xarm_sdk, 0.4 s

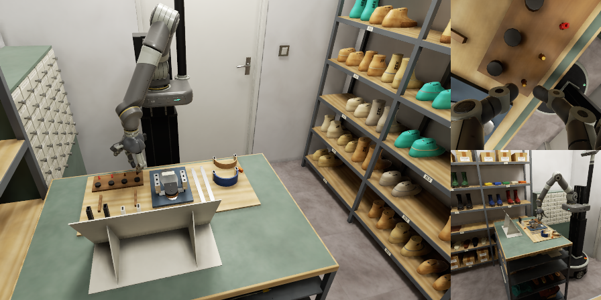R 472 -148 65, -5 -3 -100, -87 -50 6, 20, tips 0 -23 176, 30 124 157, 0 21 178, -30 123 158. Base. Camera 1594 -71 858, -80 25 -55, 27 96 4
arm.set_servo_cartesian([471.7, -147.8, 64.6, 176.5, -0.1, -60.2])
arm.set_gripper_position(114)
arm.move_thumb(0.0, -23.0, 176.0)
arm.move_index(30.3, 124.4, 157.2)
arm.move_middle(0.0, 20.6, 178.1)
arm.move_ring(-30.3, 123.5, 158.2)
base.move(0.0, 0.0, 0.0)

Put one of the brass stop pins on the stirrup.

arm.set_servo_cartesian([472.4, -147.3, 47.8, 176.5, -0.1, -60.7])
arm.move_thumb(0.0, -22.9, 176.1)
arm.move_index(30.3, 124.7, 157.4)
arm.move_middle(0.0, 20.5, 177.3)
arm.move_ring(-30.3, 125.3, 156.8)
base.move(-0.2, 0.0, 0.0)
